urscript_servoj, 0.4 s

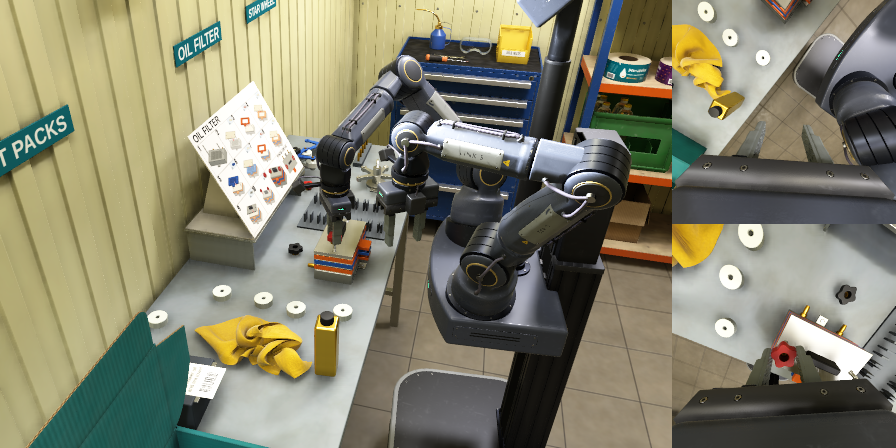R joints -21 48 32 85 -39 73 -140, 422 79 139, 0 0 -100, 44 -90 0, 34. L joints -22 -21 -7 114 -22 92 -45, 252 271 281, 1 0 -100, -87 -49 -1, 52. Torso joints 511. Base. Camera 244 1238 918, 12 -83 -54, -99 -16 2
servoj([-0.3639, 0.8462, 0.5632, 1.4804, -0.6844, 1.2767, -2.4467]) # right
rq_move(177) # right
servoj([-0.3819, -0.3646, -0.1286, 1.9885, -0.3896, 1.6030, -0.7867]) # left
rq_move(135) # left
set_torso([0.511])
set_base([0.000, 0.000, 0.0000])

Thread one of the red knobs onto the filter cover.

servoj([-0.3596, 0.8422, 0.5634, 1.4843, -0.6839, 1.2761, -2.4492]) # right
rq_move(254) # right
servoj([-0.3831, -0.3647, -0.1244, 1.9928, -0.3877, 1.6010, -0.7804]) # left
set_base([0.000, 0.000, -0.0001])
